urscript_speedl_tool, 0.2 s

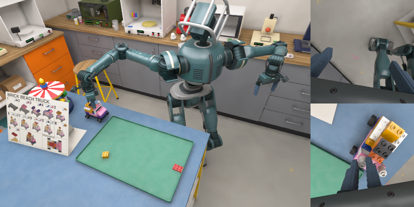R -414 782 904, -1 100 0, -35 0 94, 14. L 623 759 951, 0 100 0, -97 0 -26, 110. Base. Camera 906, -3 66 75, 100 5 0

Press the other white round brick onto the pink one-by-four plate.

speedl(in_tool([0.002, -0.003, 0.023, 0.00, 0.00, 0.00]), a=5) # right
rq_move(254) # right
speedl(in_tool([0.000, 0.000, 0.000, 0.00, 0.00, 0.00]), a=5) # left
rq_move(0) # left
set_base([0.000, 0.000, 0.00])
